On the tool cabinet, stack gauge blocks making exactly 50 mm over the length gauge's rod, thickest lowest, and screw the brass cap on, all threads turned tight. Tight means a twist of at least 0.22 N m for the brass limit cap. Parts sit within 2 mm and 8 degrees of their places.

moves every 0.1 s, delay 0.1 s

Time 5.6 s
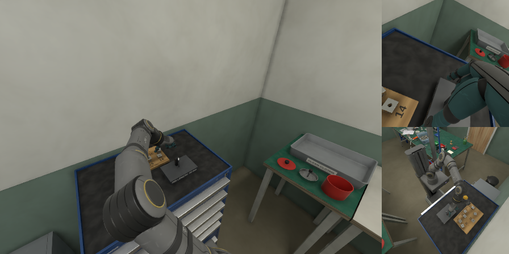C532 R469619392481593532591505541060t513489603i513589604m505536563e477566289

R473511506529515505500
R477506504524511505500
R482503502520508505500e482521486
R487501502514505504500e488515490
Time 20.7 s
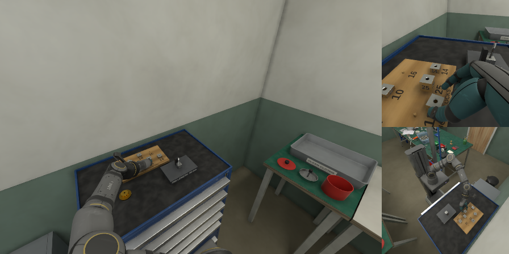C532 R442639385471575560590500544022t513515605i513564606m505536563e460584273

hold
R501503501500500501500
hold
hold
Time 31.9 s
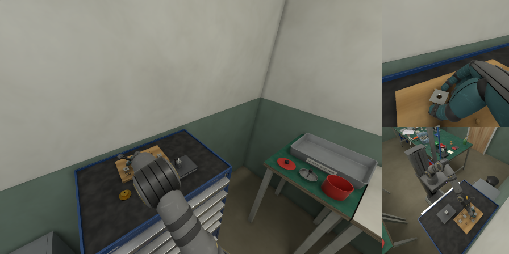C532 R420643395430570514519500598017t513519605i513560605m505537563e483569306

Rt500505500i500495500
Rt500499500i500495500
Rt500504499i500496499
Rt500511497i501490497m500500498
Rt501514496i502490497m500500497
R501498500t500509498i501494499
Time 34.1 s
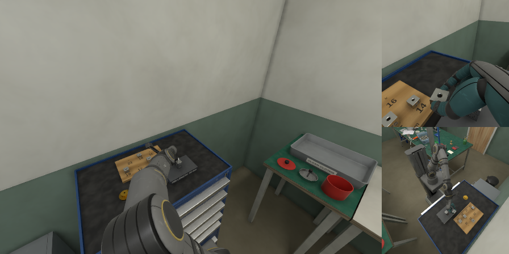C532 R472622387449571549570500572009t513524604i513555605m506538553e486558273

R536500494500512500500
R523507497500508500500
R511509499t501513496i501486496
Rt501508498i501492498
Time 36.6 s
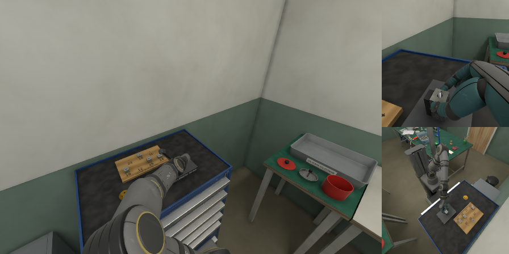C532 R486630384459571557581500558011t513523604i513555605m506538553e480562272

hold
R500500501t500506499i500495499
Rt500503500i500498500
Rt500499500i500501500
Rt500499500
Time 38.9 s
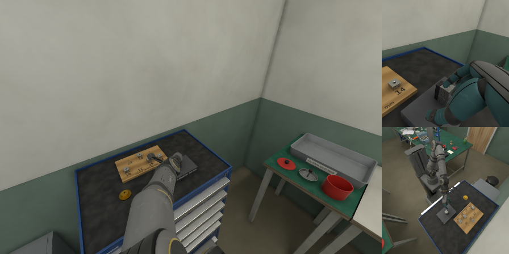C532 R476624373458581541559490580029t513510604i513568605m506536562e491558262

R453506478496467481500
R453506478495468481500
R453505479495468481500
R452505478495468481500
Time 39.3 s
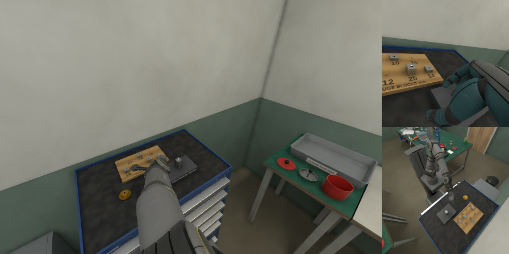C532 R462626365465591524526485595029t513510604i513568605m506536562e499554263

R452505478495467481500
R452507478495467481500
R452507477495467481500
R454505478496469483500
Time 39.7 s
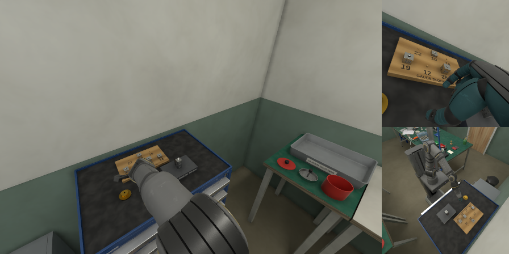C532 R448628358480598509488488599029t513510604i513568605m506536562e505552270

R456502480496471485500
R463501484497476487500
R471504488498481489500
R481504493499487493500
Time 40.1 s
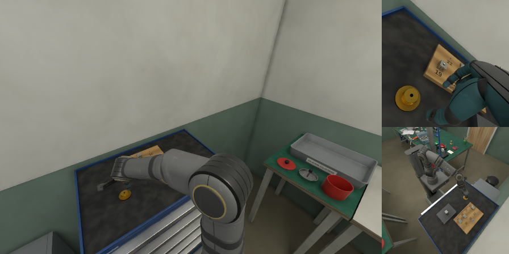C532 R435629351495600501458497591029t513510604i513568605m506536562e514552291

R490502496499493496500
R496501499
hold
hold
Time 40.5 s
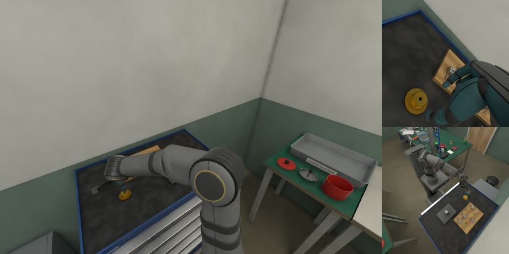C532 R432630349500600500451500587029t513510604i513568605m506536562e515555299

hold
R498508501t500502500i500498500
R496516501t500505500i500496500
R493524502500500501500t500502500i500498500
R493528502
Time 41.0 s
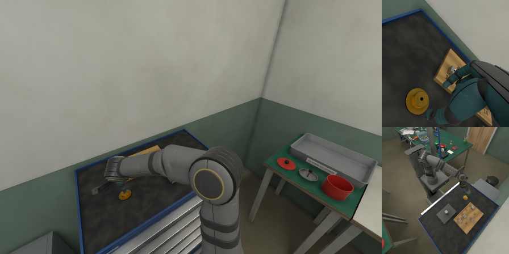C532 R431632349500600500451500587027t513512604i513567605m506536562e514556300

R494527502i500501500
R496524501
R498520501
R499518500
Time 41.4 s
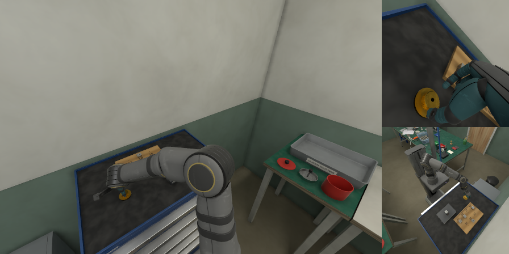C532 R429640350500600500451500587026t513513604i513566605m506536562e511558305

R500512500
R500507500
hold
hold
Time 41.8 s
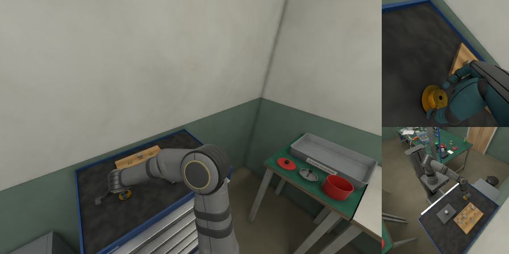C532 R429645350500600500451500587026t513512604i513567605m506536562e510559307

hold
Rt500503500i500497500
Rt500508500i500492500
Rt500503500i500496500
Rt500505499i500495499m500500499
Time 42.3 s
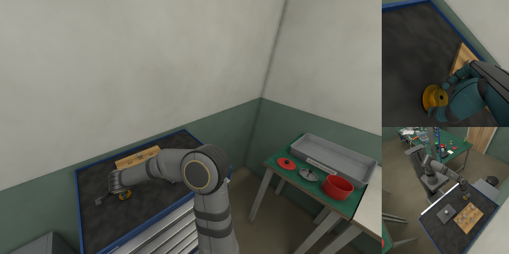C532 R429645350500600500451500587019t513517604i513562605m506536562e510559307

Rt500501500i500498500m500501500
Rt500503500i500496500
Rt500498500
Rt500499500
Rt500505499i500497499
Rt500510498i501492498m500500497
R501498500t500513497i501489497
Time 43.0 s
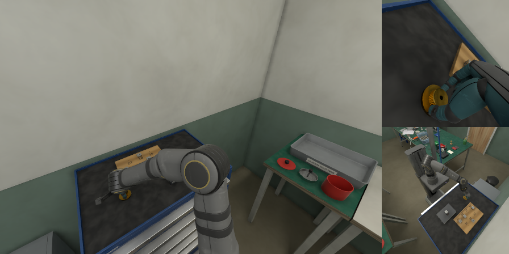C532 R429645350500600500451500587017t513518604i513558605m506537562e510559307

R501489501t501511498
R503478502500498500500t501511498m500500497
R512471508499490500500i502489497
R523469514499479500500m500500497
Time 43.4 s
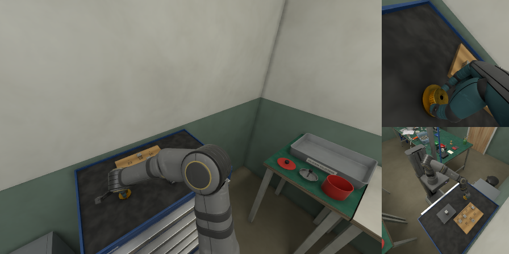C532 R429643350500600500450500587014t513520604i512557605m506537559e511559306

R532473520500470500500m500500497
R538478524500464500500
R541480526501462501500
R543482528500461501500m500500498
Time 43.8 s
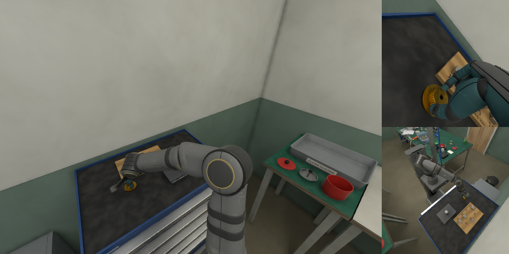C532 R437635354501600499430501571014t513520604i513557605m506537555e524559307

R543482528500461501500
R543483527500460501500
R543485527500460501500
R543486526500460501500
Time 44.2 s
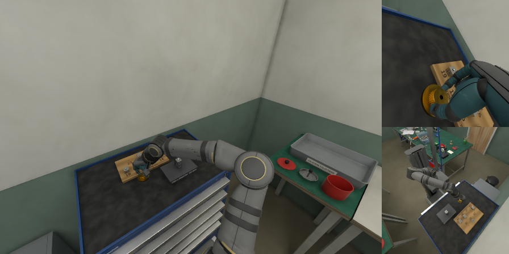C532 R450629362500600500407500537014t513520604i513557605m506537553e544575319

R543487526499460500500
R543488525499460500500e496530520
R542487525499459500500e485521520
R542487525499459500500e477514519
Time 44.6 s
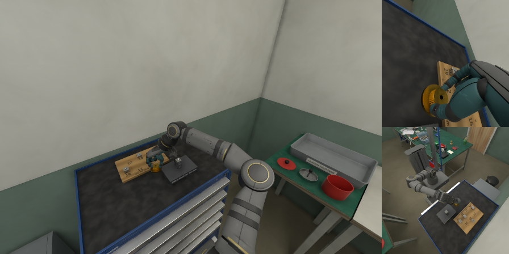C532 R463624371500600500400500496014t513520604i513557605m506537553e549590326

R541487525499459499500e468505518
R541488525500460499500e460497517
R538488523500463499500e455494515
R533491520500468499500e454495513
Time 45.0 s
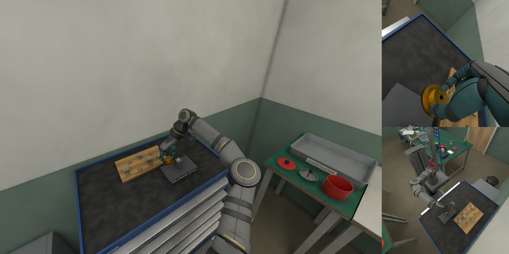C532 R476621379500600500411499454014t513520604i513557605m506537553e541593331

R524498514500476499500e464499510
R515506508500484499500
R508508504
hold
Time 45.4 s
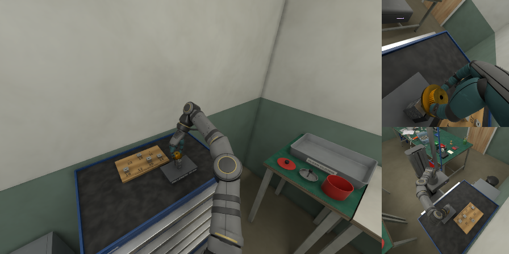C532 R485619384499600500428499431014t513520604i513557605m506537553e530592334

hold
hold
hold
hold
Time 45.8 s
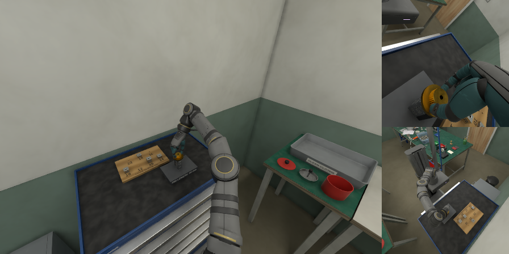C532 R486621384500600500430500428014t513520604i513557605m506537553e529593335

hold
Rt502511498m500501499
R500499499
hold
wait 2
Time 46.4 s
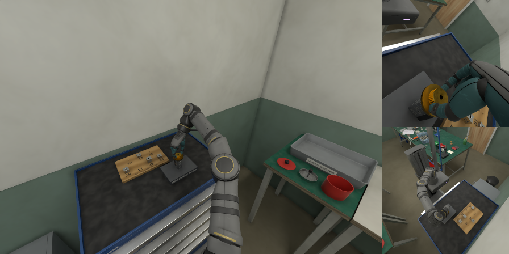C532 R486621384500600500430500428015t514520604i513557605m506538552e529593335

R499500500
R499502500
R498504500500499500500
R499505500e499498500
R499505500e499497499
R500505500e500497499
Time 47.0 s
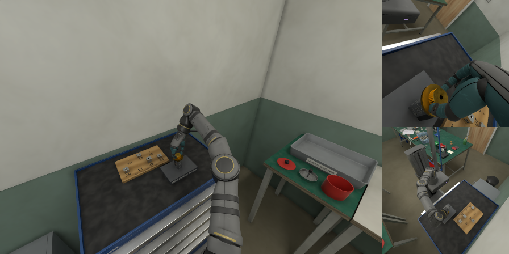C532 R485622384500600500431500428015t514520604i513557605m506538552e529593335

R500506500
R500507500
R500506500
R500506500
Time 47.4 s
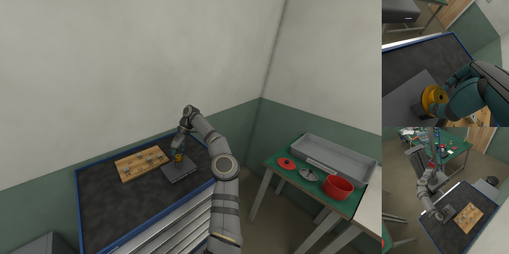C532 R485624384500600500431500428015t514520604i513557605m506538552e529592334

R499505500
R500499500
Rt501512497i501491498
hold
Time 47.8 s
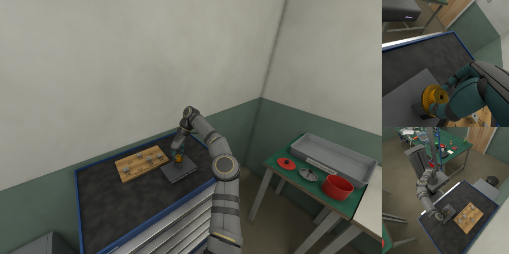C532 R485625385500600500431500428015t514520604i513556605m506538552e530593335

hold
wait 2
R499500500500502500500
R499500500500510500500t501512497i501488497
R499499500500521500500
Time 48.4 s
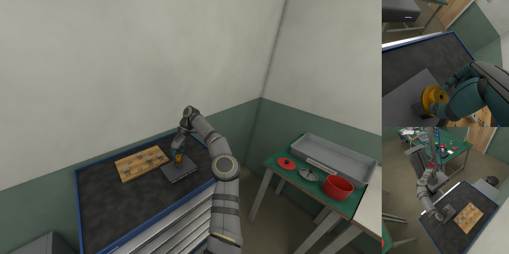C532 R485625385500600500430500428014t514520604i513557605m506538552e530592335

R499499500500541500500t501513497
R499499500500559500500
R500499500500572501500
R500499500500578501500
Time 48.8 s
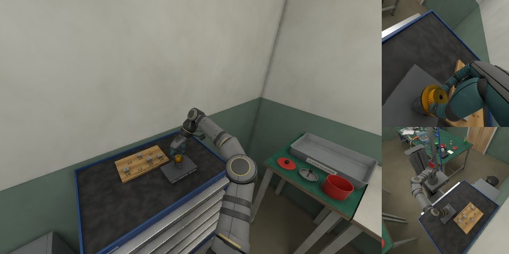C532 R485624385501600500407501464015t514520604i513556605m506538552e540588329

R500500500500581501500e518441434
R500500500500582501500
R500501500500582501500
R500502500501581501500
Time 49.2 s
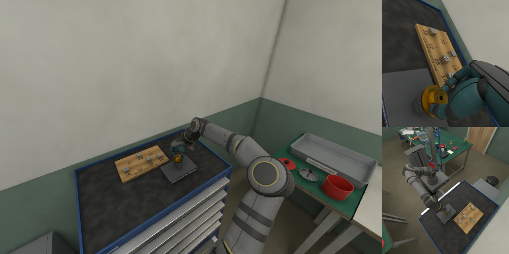C532 R485624385501600499412502547015t512520604i513556605m506538552e549572311

R501502501501577501500
R501501500501572500500
R502500500501569500500
R502499500502568500500
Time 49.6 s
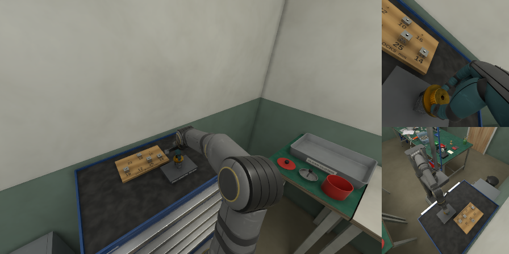C532 R485625385500600498474502596014t511521604i512557605m506538552e527554295

R502500500502569499500e487506521
R501499501502573498500
R501499501502577498500e501527562
R501499501501580498500e496539573
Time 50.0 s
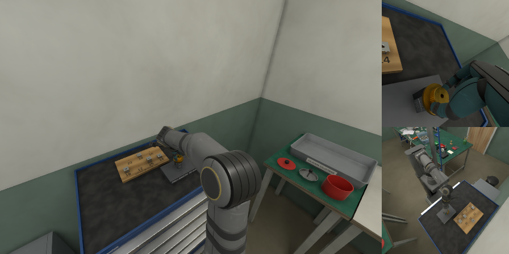C532 R485625385498600498545502589013t513522604i512559605m506538552e519554296

R501499501501582498500
R502500500500583498500
R501500499499579497500
R500501498499566497500
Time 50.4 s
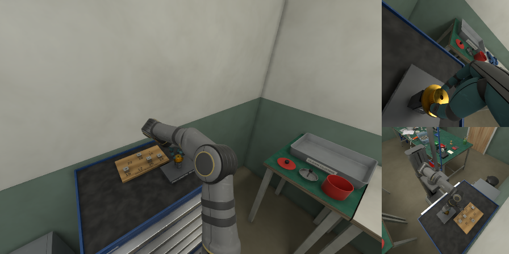C532 R486624385497600501597502523014t512521604i512557605m506538552e516566317

R500501498498549497500e470531524
R500500498499530498500
hold
hold
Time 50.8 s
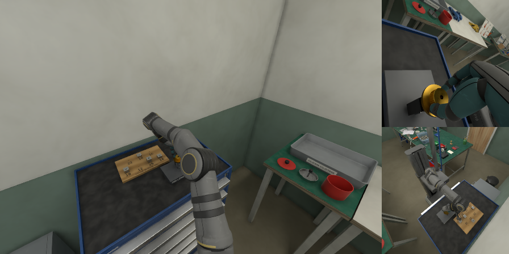C532 R486625385500600501596500472014t513520604i513557605m506538552e507577326

hold
hold
Rt502512497i502489497
R500500499500498500500t501506499i501495499
R500500499500495500500t499500500i499500500
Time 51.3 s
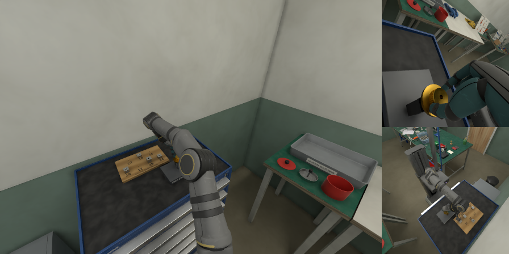C532 R486625385500600501595500469014t513520604i513557605m506538552e506578327

R500500500500487500500t499499500i499501500e510495497
R500500500500477500500t500498500i500502500
R500500501500459500500t500498500e527480486
R500499501500443500500t500497500i501503500
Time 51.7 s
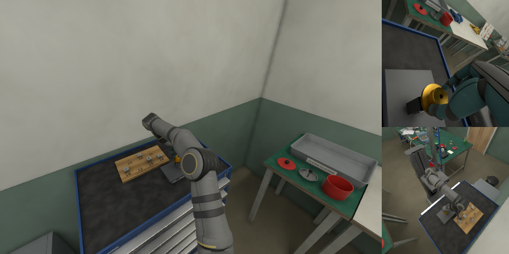C532 R486625385500600500598500479017t513518605i512559605m506538552e508576326

R500499501500432500500t499491500i500509500m500499504
R500499500500427500500t499486500i500516500m500499505
R500499499500425500500i500513500m500500505
R500500499500424500500t500493500i500507500m499500505
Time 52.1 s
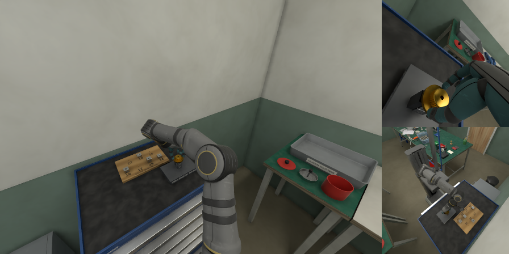C532 R486625385499600500594500533025t513513605i513565605m506537554e519566318

R499500499500424500500t500498500m499500505e534477449
R499501499500424500500m500499504
R499501499500424500500
R499500500501424501500
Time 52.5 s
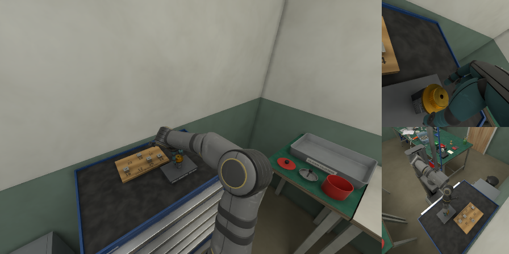C532 R486625385500600499531501595039t513504605i513575605m505537561e531558303

R500499501501424502500e579554520
R500499502502424502500
R501500502501424502500
R501503502500424502500
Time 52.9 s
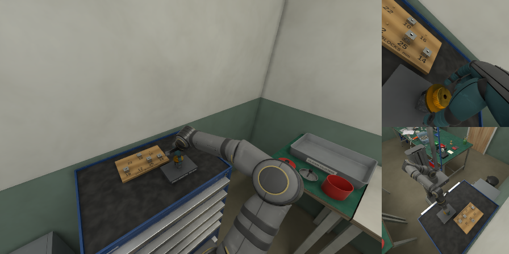C532 R485626384501600499452502588039t513504605i513575605m506536562e552570306

R501506501499424502500e505563546
R500507500499423502500e481542545
R499506500499423502500e462523544
R498503499500425502500t500501500i500497500e449514544
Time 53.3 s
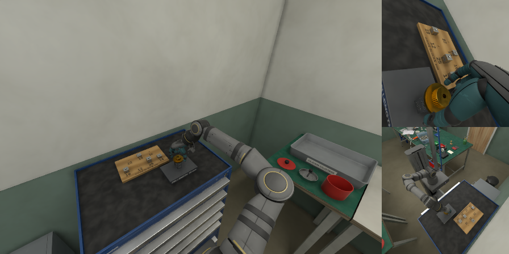C532 R485627385501600499404501527039t513504605i513575605m506536562e558591319

R498501499500436501500t500507500i500492500e448507535
R499500499500450501500t500510500i500490500e454501525
R500500499500469500500t500501500i500498500
Rt500504500i500496500m500500499
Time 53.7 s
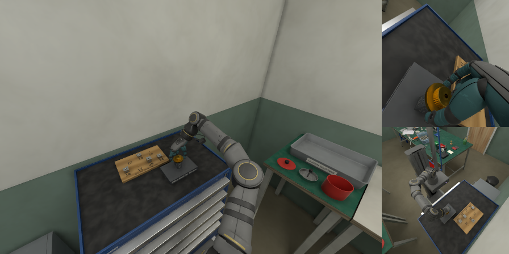C532 R485628384500600500410500457031t513508605i513568605m506536562e543594330

Rt500510499i501492499m500500497
R499499500500500499500t500512499i501489499
R499499500500509500500t500515498i501487498m500500497
R499499500500521500500t500515498i501486498m500500497
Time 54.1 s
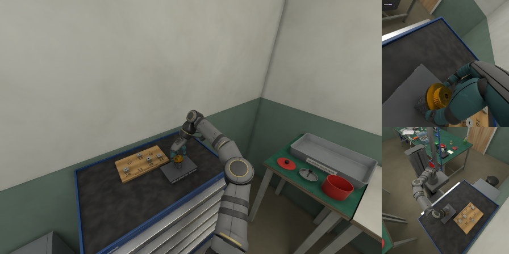C532 R485628384500600500417500445029t513509605i513566605m506536560e539594332

R499499500500539500500t501516498i501487498
R499499501500556500500m500500497
R500499501500568500500
R500499501500574501500
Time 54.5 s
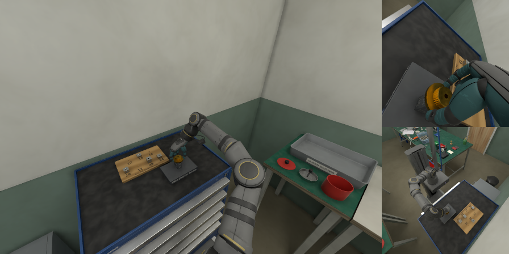C532 R485628384501600500403501475029t513509605i513565605m506536556e547590327

R500500500500577501500m500500498
R500500500500577501500
R500500500500577501500
R501502500500577500500m500501499
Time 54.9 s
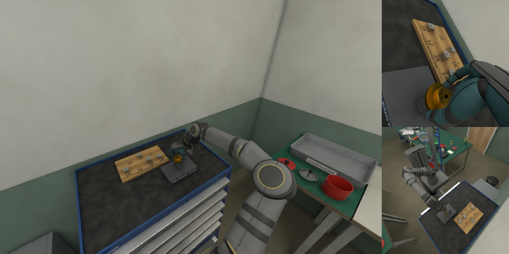C532 R485628385501600499414501552029t513510605i513566605m506536554e552573309

R501502500500576500500
R502500500501575500500
R502496501502575499500t503512499
R504496501503577499500e473504516
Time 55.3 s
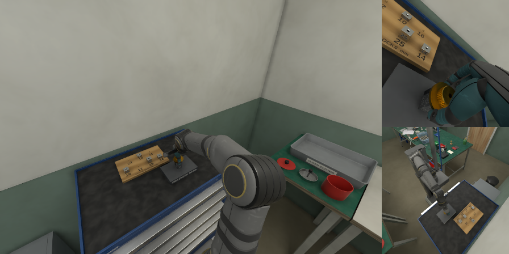C532 R485629385500600497478503597027t510512604i514566605m506537553e527555296

R504496502503578498500t506511499e489516540
R503495502503579497500e495527556
R502495501503579497500t500509499e492537566
R502496500502579497500e485544566
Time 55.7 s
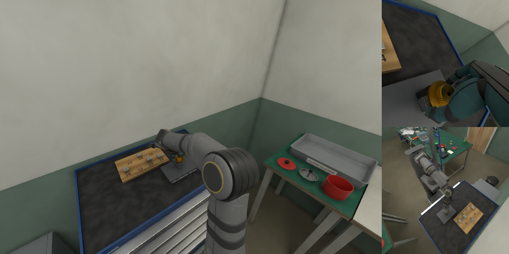C532 R485629385498600498555503583027t515513605i513567605m506537553e520557303

R502496499501578497500t499512498
R502497498500576497500
R501497497499565498500
R500498497499551498500
